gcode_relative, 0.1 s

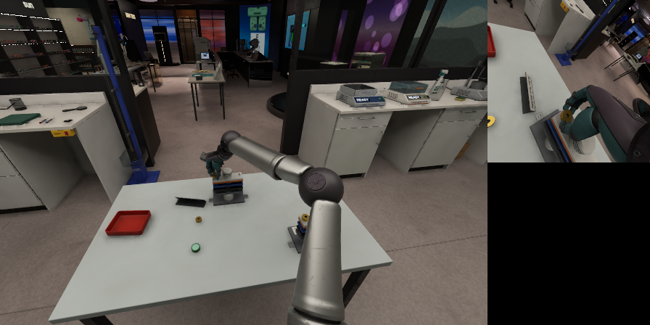R 737 72 151, 0 0 -100, 90 43 0, 21, tips 16 30 124, 24 66 125, 6 65 125, -10 40 60, -22 40 54. Base. Camera 30 130 672, 81 -22 -54, -26 -97 0

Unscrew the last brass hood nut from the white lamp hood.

G91 G1 X-0.8 Y1.3 Z-0.2 A0.1 B0.0 C-10.7 S26.8
